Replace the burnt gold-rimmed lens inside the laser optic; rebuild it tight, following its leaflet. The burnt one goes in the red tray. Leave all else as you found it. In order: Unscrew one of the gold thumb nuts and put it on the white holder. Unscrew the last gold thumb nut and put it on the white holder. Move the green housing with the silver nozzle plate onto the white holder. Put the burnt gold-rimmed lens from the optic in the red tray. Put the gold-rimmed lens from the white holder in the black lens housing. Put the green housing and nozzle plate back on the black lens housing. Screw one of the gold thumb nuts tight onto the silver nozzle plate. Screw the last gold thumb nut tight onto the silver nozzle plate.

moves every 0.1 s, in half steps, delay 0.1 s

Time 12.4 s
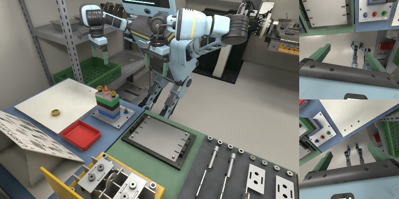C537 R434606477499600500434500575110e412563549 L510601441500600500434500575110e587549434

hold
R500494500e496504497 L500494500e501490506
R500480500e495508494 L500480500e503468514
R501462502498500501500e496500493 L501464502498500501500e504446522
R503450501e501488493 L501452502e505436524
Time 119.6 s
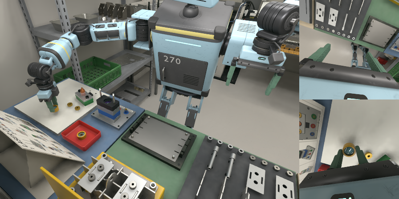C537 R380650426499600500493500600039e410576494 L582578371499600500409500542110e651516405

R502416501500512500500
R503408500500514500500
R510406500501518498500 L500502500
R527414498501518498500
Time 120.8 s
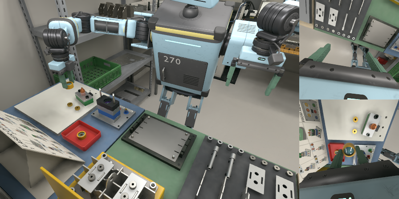C537 R411614425498600500529501596039e410564501 L582579371500600500409500542110e651516405

R602504496500516497500
R598500495501516498500
R591500497501514498500
R581500497501512498500e503488470
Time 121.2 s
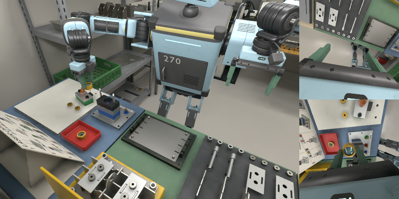C537 R433614424499600500541501591039e411563497 L582578371500600500409500542110e651516405

R568500497501510498500e504484472
R552506498500510500500
R538514499500508500500
R523522500498506499500
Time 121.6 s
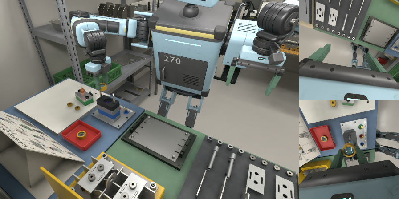C537 R448615423499600500548501588039e412561490 L582578371499600500409500542110e651515405

R508528499
R502532501501502498500
R499530502
R500522500
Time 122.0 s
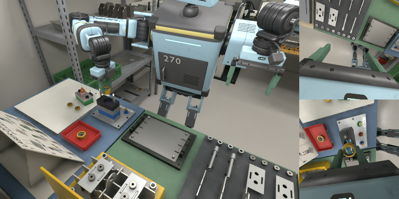C537 R451621423499600500551500586039e412563489 L582578371499600500409500542110e651515405

R500514500
R500508500
hold
hold
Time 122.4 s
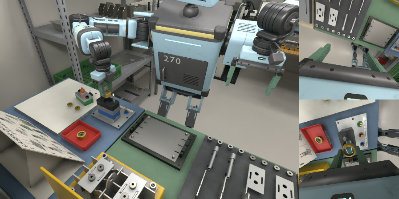C537 R451624423500600500551500586039e411565489 L582578371499600500409500542110e651515405

R500506500
R500514500
R501524498
R501530498499500502500
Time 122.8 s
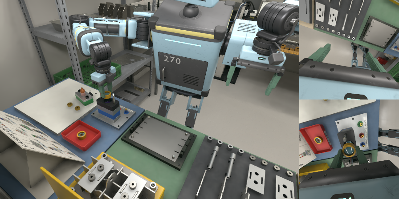C537 R451626423500600500551500586039e411565488 L582578371499600500409500542110e651515405

R500528500
R500520500
R500514500
R500512500
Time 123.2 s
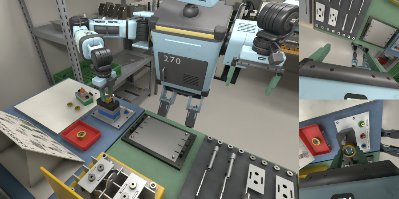C537 R451632423499600500551501586039e411568488 L582578371499600500409500542110e651515405

R500508500
hold
hold
hold
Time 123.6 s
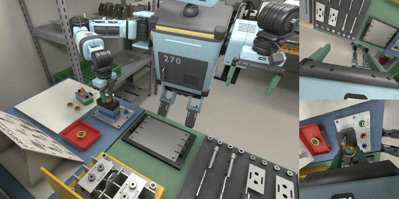C537 R451633422499600499551501586039e411568487 L582578371499600500409500542110e651515405

R498504503
R499508502
R498510503
R498510503
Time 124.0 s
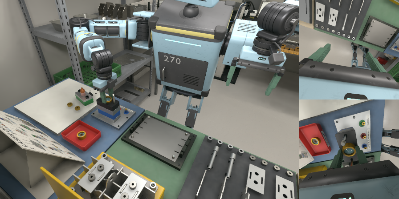C537 R451634422499600499551501586039e411568487 L582578371499600500409500542110e651515405

hold
hold
hold
R500502500500500500512
hold
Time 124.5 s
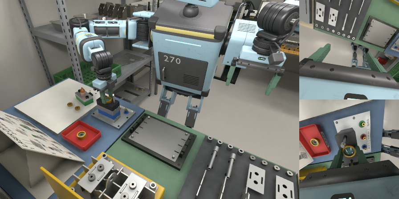C537 R451635423499600500551501586039e411569487 L582578371499600500409500542110e651515405

hold
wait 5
R500494500
R500484500
R500466500500496500500
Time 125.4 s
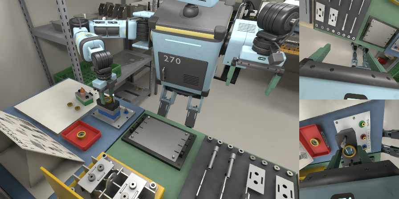C537 R451634423499600500551501586051e411569487 L582578371499600500409500542110e651516405

R499452502500488500500e499476507
R492442507500474500500e500472513
R481440515500462500540
R463450527500456500540
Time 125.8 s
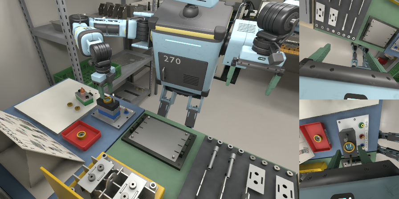C537 R450625423499600500542501591051e411564489 L582578371499600500409500542110e651516405

R445470541500452500540
R430488554500450500539
R422500561500450500500
R418504563500452500500
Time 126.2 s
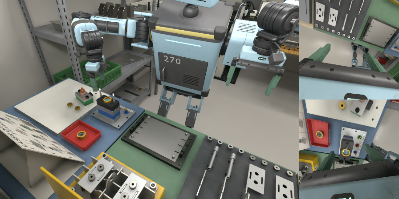C537 R439617432499600499507501600100e410565504 L582578371499600500409500542110e651516405

R418506563502452501500
R420508564502450501500
R421512563500450500500
R430526554500450500500
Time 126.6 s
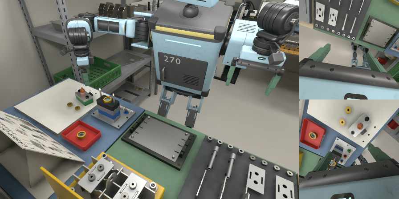C537 R421618446500600500470500596110e413570523 L582578371499600500409500542110e651516405

R447544542500448503500
R466556527500454503500
R483560512500462500500
R494554505500476500500
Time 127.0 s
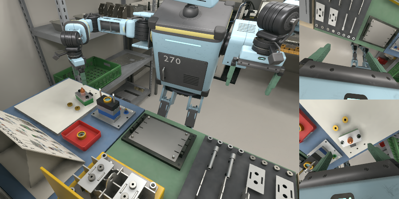C537 R409627456500600500438500578110e416572533 L582578371499600500409500542110e651516405

R499546502500488500500
R500532500
R500520500
R501508498499500502500
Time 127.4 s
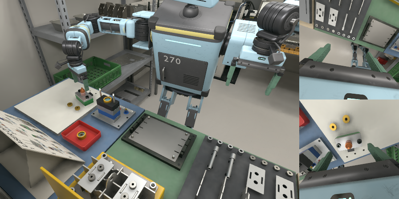C537 R408637457500600500429500570110e416573533 L582578371499600500409500542110e651516405

R501504498
hold
hold
hold
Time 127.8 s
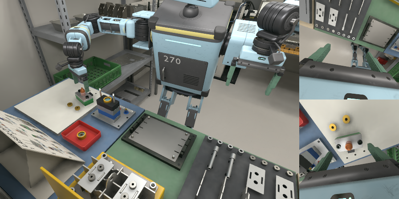C537 R408638457500600499429500570110e416573533 L582578371499600500409500542110e651516405

R500508500
R500518500
R500534500
R499548502
R499552502
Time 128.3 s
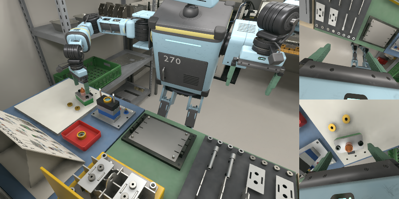C537 R408643457500600499429500570110e415573532 L582578371499600500409500542110e651516405

R500548500
R500544500
R500540500
R500530500
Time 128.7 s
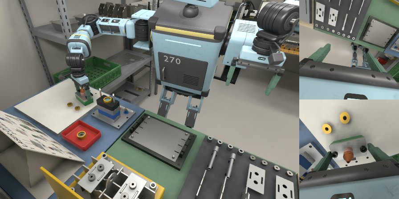C537 R408653457500600500429500570110e415575530 L582578371499600500409500542110e651516405

R500522500
R500510500
hold
hold
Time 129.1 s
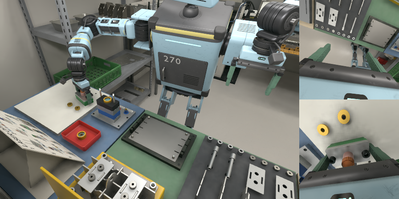C537 R408658457500600499428500570110e414575528 L582578371499600500409500542110e651516405

R500500500500500500494
hold
R500500500500500500494
hold
